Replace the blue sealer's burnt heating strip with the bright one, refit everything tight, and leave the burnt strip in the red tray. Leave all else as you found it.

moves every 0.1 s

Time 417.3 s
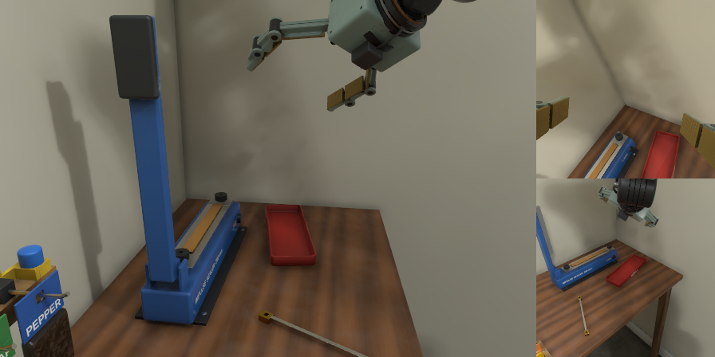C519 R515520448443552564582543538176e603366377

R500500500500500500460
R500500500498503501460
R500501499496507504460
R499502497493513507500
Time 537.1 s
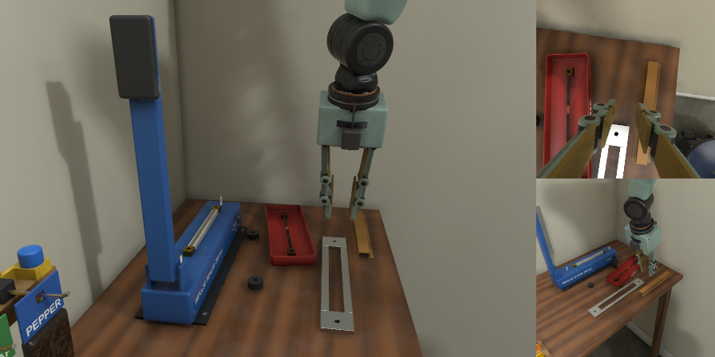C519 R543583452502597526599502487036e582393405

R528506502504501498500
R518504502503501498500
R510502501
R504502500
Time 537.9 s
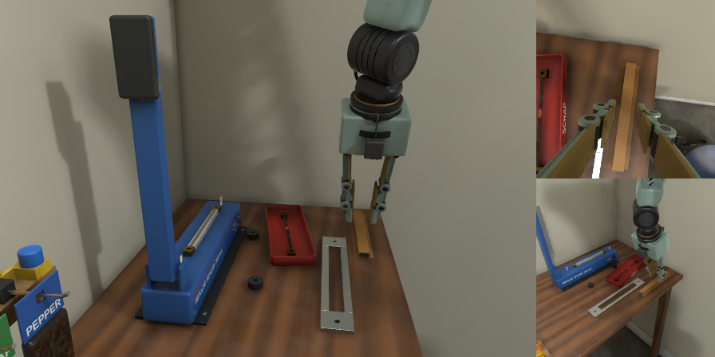C519 R554585452504595531599500486036e583393406

R501505501
R500509500
R500511500
R500511500
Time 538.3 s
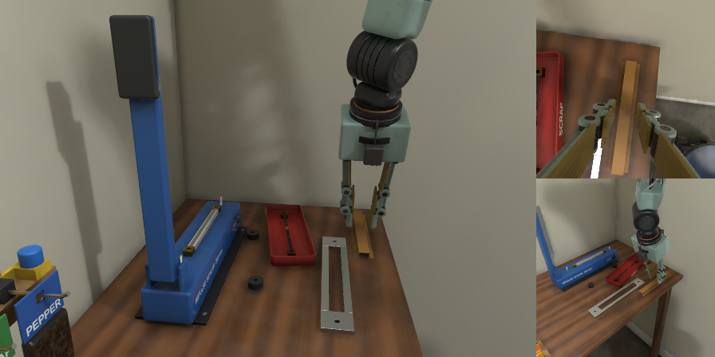C519 R554589452505595531599500486036e581396407

R500509500
R499506500
R500504500
hold
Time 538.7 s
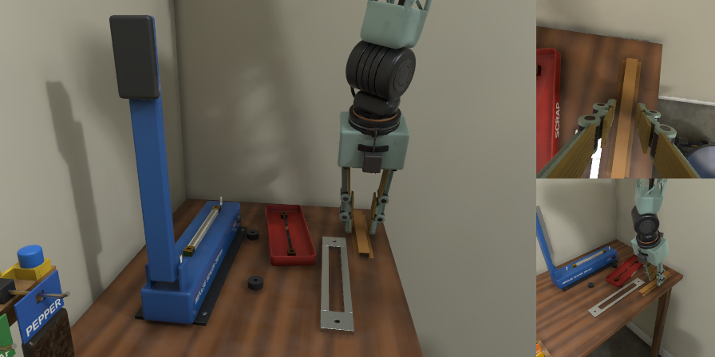C519 R554592453504595531599500486036e579398408

R500501500
hold
R500500500500500500481
hold
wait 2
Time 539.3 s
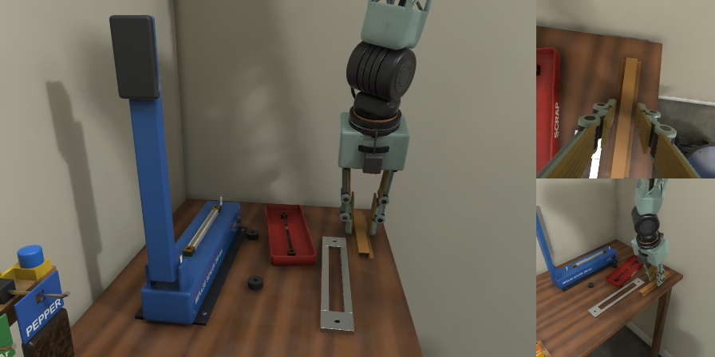C519 R554592452504595531599500486036e579398408

hold
hold
hold
hold
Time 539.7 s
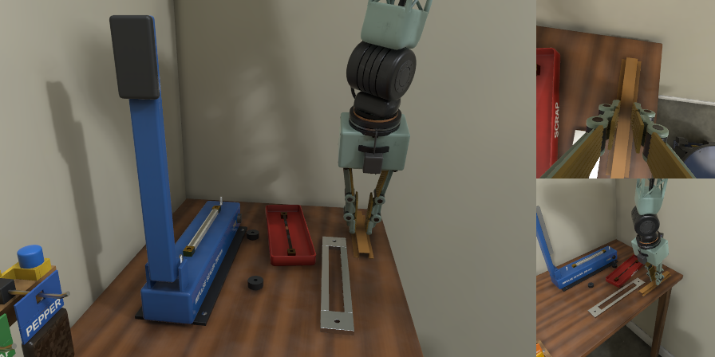C519 R554592452504595531599500486020e579398408

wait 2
R500497500500500500496
R500494500
R500490500
R499487500
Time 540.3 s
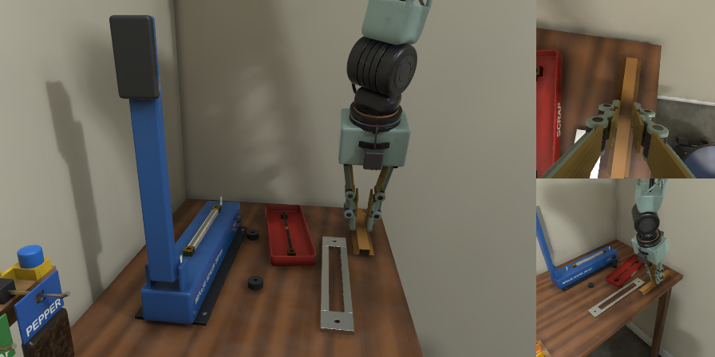C519 R554590453504595531599500486020e580396408

R495485498
R489486496
R478488492
R466489489
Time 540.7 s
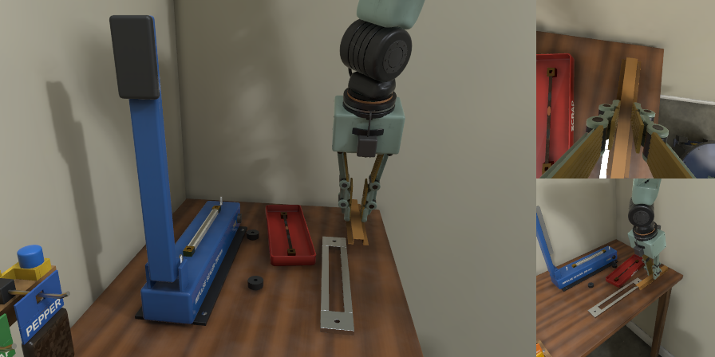C519 R549583451504595531599500486020e581393403

R457490486
R453491485
R451491484
R450491484
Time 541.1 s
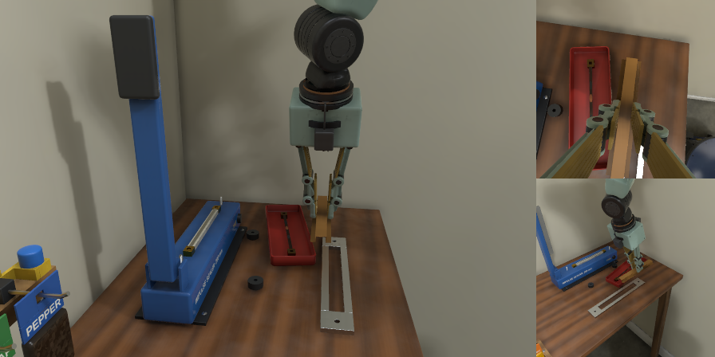C519 R532580445506595531599498486020e574395394

R451491484
R452491484
R451490484
R450491484
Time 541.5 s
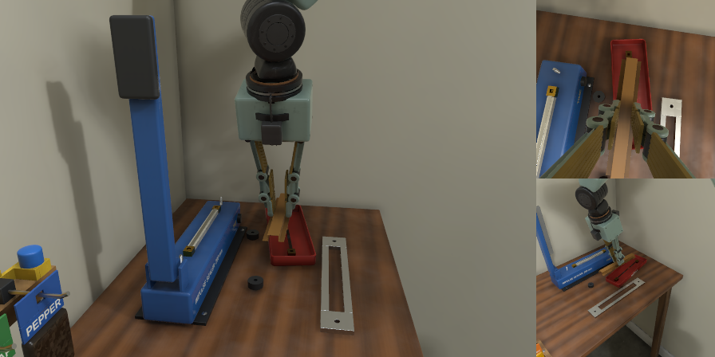C519 R510575437506595530599498486020e567399386

R451492484
R452491484
R453492485
R456494487
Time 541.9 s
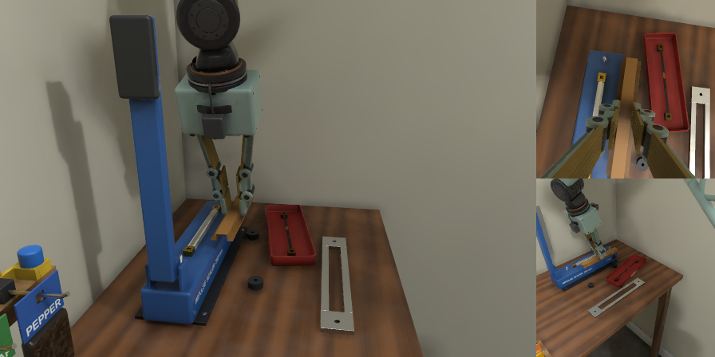C519 R486571429506595530599498486020e559405379

R466498490
R477502493
R488505496
R496507499500500501500
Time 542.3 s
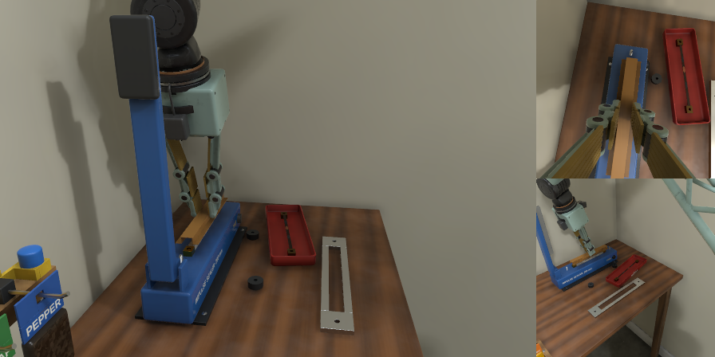C519 R475571425505595531599499486020e554411376

R499506500
R500503500500500501500
hold
R501500500
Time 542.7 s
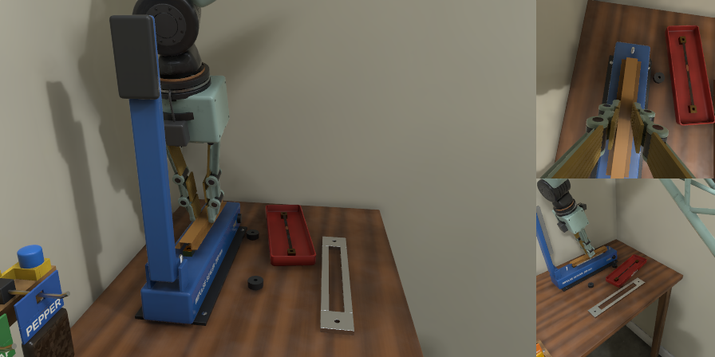C519 R475573425504595531599500486020e554412377

hold
hold
hold
R500502500
R500504501
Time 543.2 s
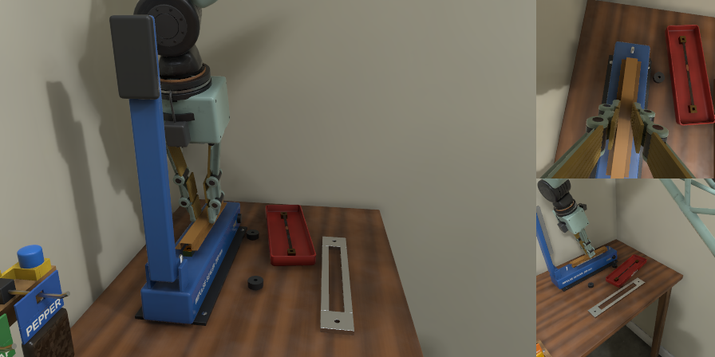C519 R475573425504595531599500486020e554412377

R500505501
R500505500
R500505500
R500505500
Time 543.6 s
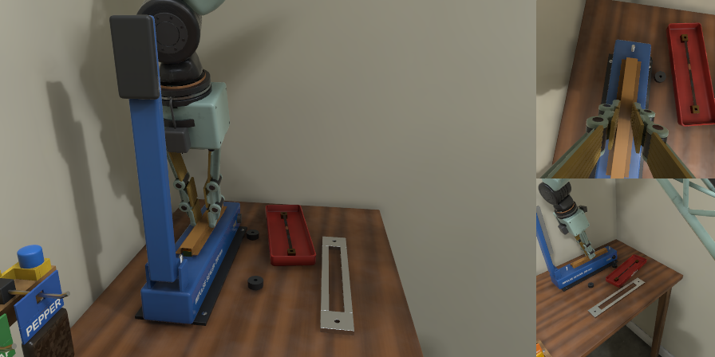C519 R475576425505595531599500486020e553413377

R500505500
R500504500
R500503500
hold
hold
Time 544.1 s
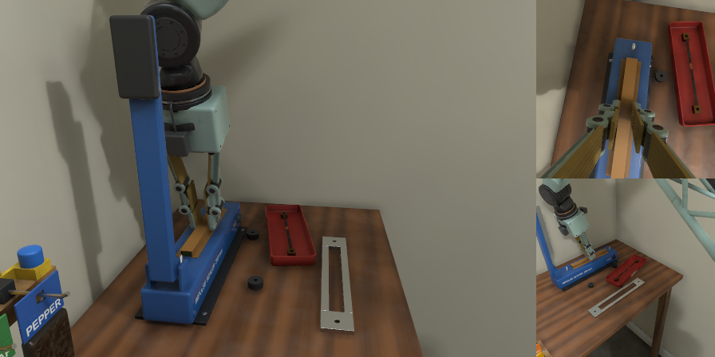C519 R475577425504595531599500486020e552414377

R500502500500500500515
hold
hold
hold
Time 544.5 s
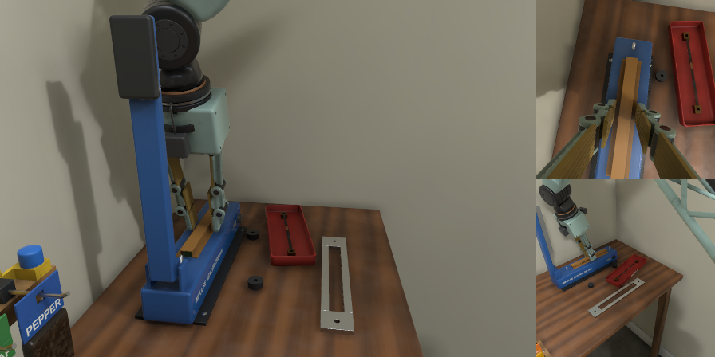C519 R475578425504595531599500486036e552415377

hold
hold
R500497500
R500495500
R500492500
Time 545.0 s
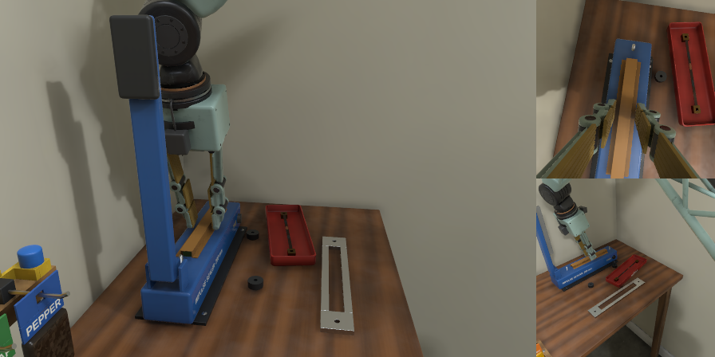C519 R475576425504595531599500486036e553414377

R501490500500500500528
R507487498
R514486496
R523488493
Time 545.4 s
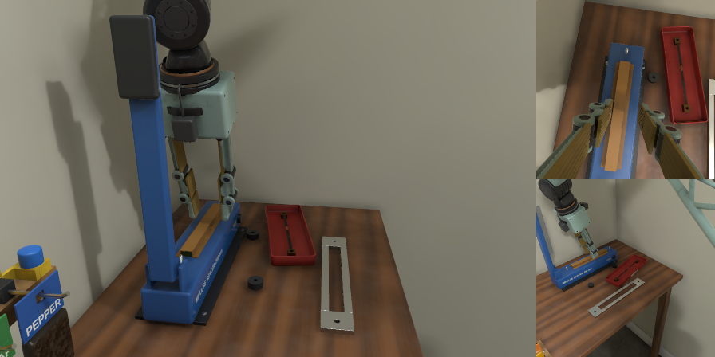C519 R478571425504595531599500486047e556409376

R531495491
R538501489
R542507488
R545512488
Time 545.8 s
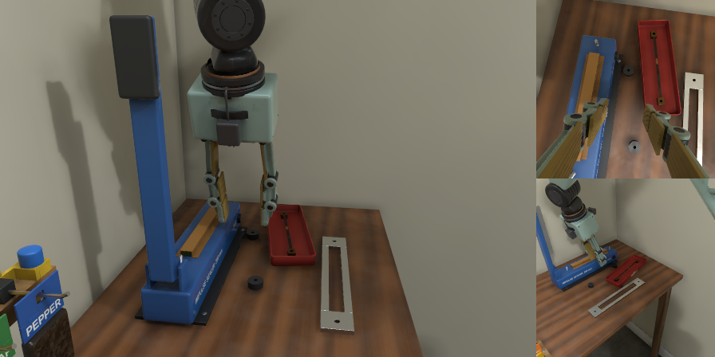C519 R494571420503595531599501486064e563399374

R544515488
R544517488499500498500
R544517488
R545516488
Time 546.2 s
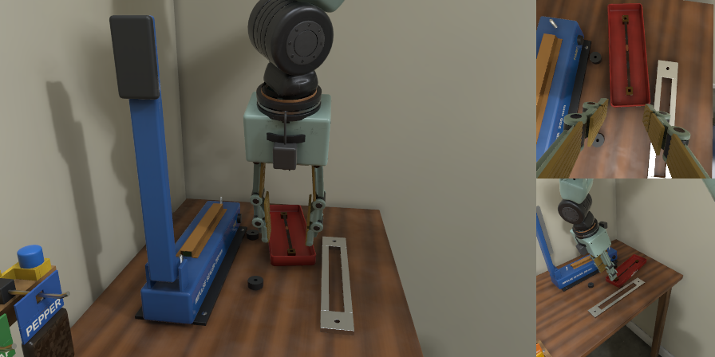C519 R516579414503595531599501487064e566395373

R545516488
R540514489
R533512491
R522509494
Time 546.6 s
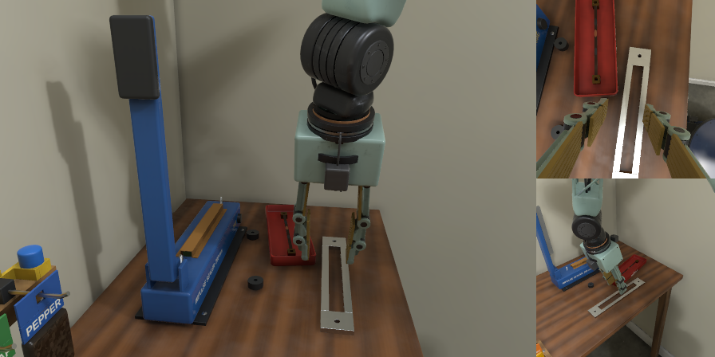C519 R530584410503595531599501487064e568393373

R514506497
R506503499
hold
hold
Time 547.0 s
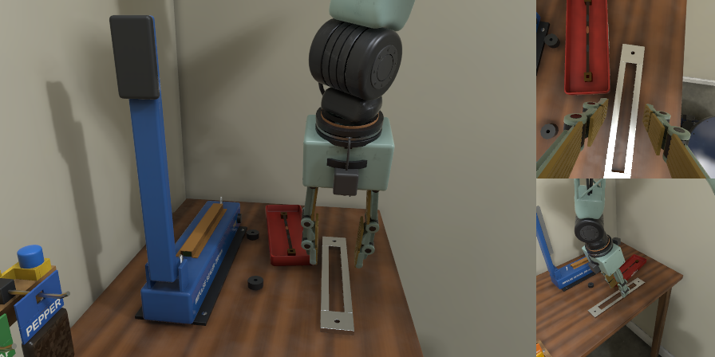C519 R534586409504595531599500487064e568394373

R501502500
R501505500
R500509500
R500511500
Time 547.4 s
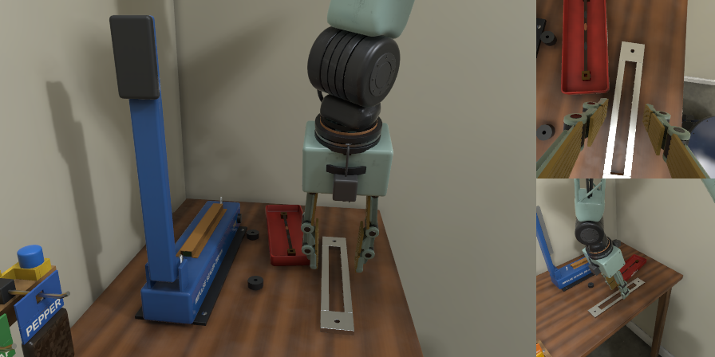C519 R534588409505595531599500486064e566395373

R499511500
R499509500
R500507500
R500504500
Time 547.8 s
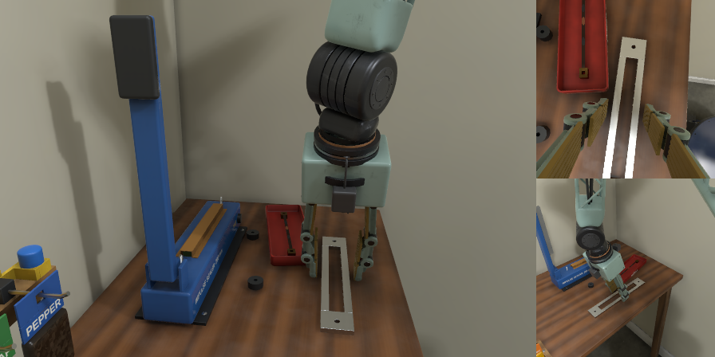C519 R534592409505595531599500486064e563399374

hold
R500500500
R500500500500500500475
hold
hold
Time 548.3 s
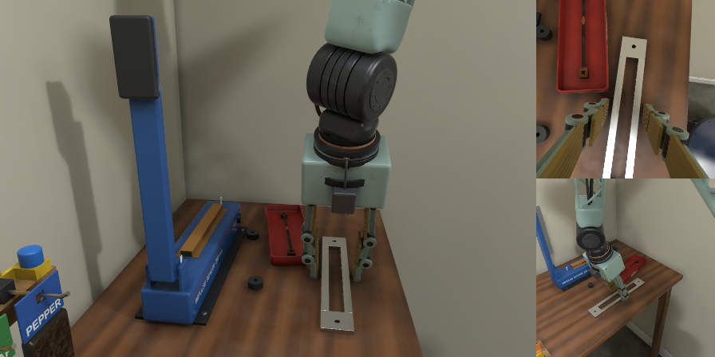C519 R534593409505595531599500486055e563399374

hold
hold
hold
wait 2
R500497500
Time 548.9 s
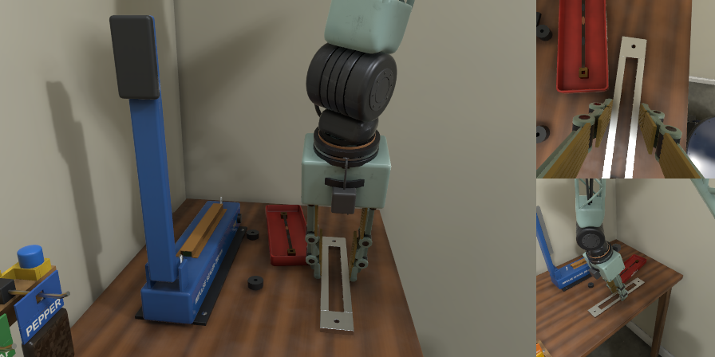C519 R534593409505595531599499486047e563399374

R500494500
R500490500
R500487500
R497483500
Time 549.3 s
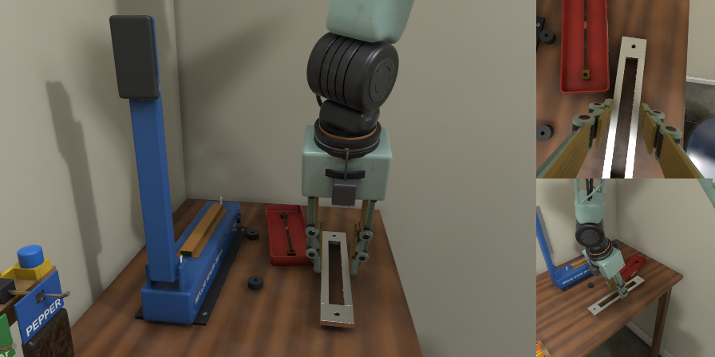C519 R534589409504595531599500486047e566396374

R493481502
R486479504
R478477507
R469474508
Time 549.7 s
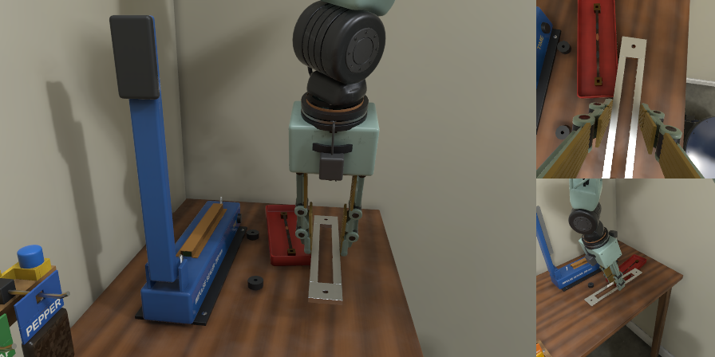C519 R528580411505595530599499486047e570391373

R462474510
R458478512
R455484513
R455490513
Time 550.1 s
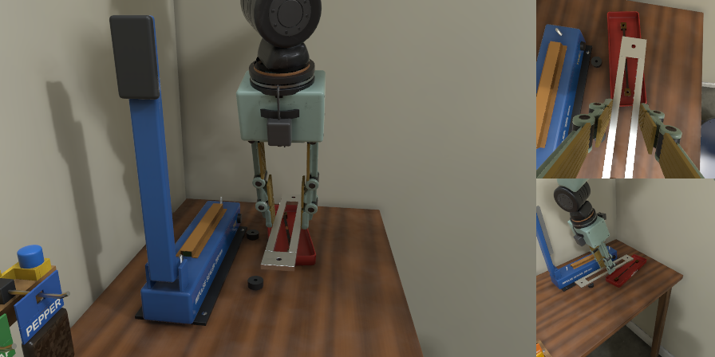C519 R513571415506595530599498486047e569392373

R454494514
R452496514
R452498514
R456499513
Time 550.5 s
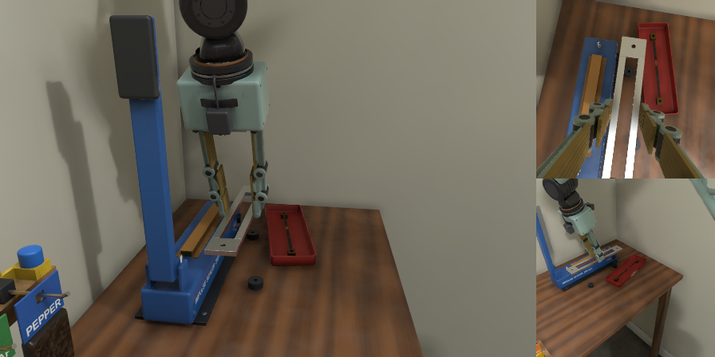C519 R489568421507595529599497486047e561401375

R460500512
R470502509
R479505506502500502500
R489506504
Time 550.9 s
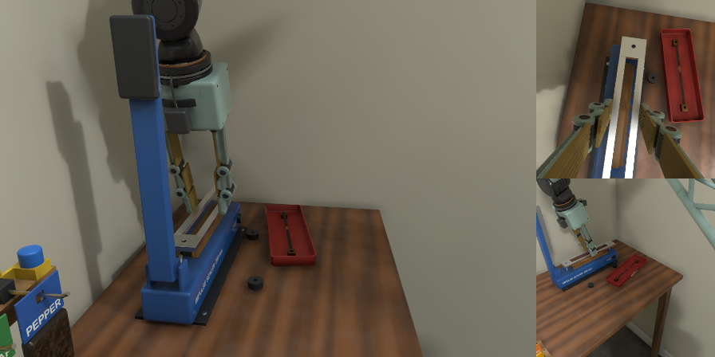C519 R476569425506595530599498486047e555410376

R497507502
R500505500
R500503499
hold
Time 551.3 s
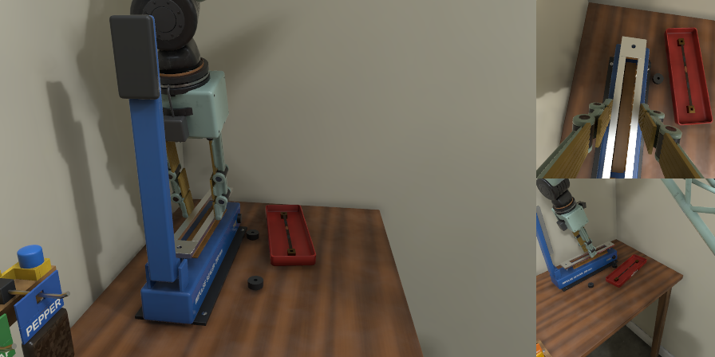C519 R474571425505595531599500486047e554411376

hold
hold
R500500501
R500502501499500500500
R500504501
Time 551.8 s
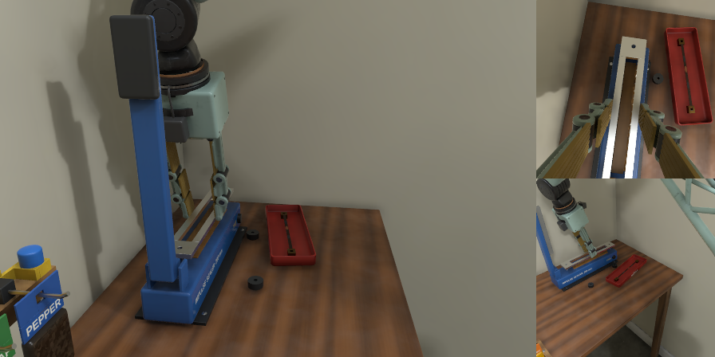C519 R475572425505595531599499486047e554411377

R500504500
R500504500
R500504500
R500505500
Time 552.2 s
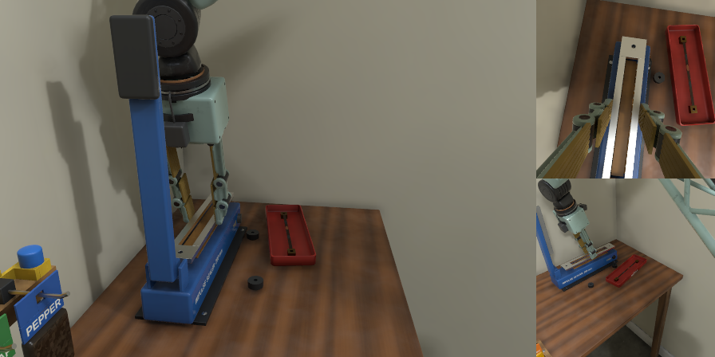C519 R475574426505595530599499486047e553413377

R500505500
R500504500
R500504499
R500505500
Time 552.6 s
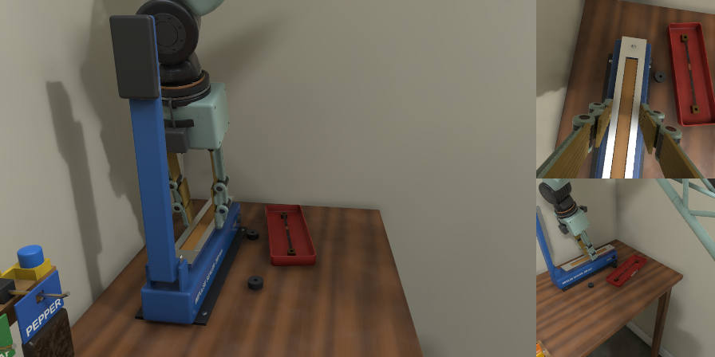C519 R475576426505595530599499486047e552414377

R500505500
R500504500
R500499500
hold
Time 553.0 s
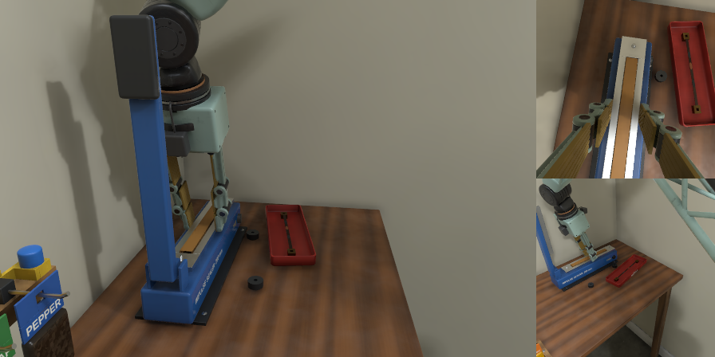C519 R474577426505595530599499486047e552415377

hold
R500500500
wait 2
R500500500500500500517
hold
